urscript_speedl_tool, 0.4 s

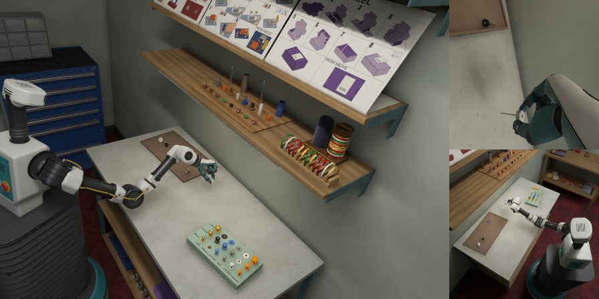R 74 1087 1296, 51 81 -31, 52 0 85, 6, tips 15 32 124, 16 61 125, 7 44 65, -10 42 58, -22 41 52. Base. Camera 1189, 7 57 82, 99 -13 0

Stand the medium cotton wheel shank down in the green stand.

speedl(in_tool([0.000, 0.000, 0.000, 0.00, -0.01, 0.00]), a=5)
rq_move(255)
set_thumb([0.000, 0.000, 0.000])
set_index([0.000, 0.000, 0.000])
set_middle([0.000, 0.000, 0.000])
set_ring([0.000, 0.000, 0.000])
set_little([0.000, 0.000, 0.000])
set_base([0.023, -0.039, -0.191])
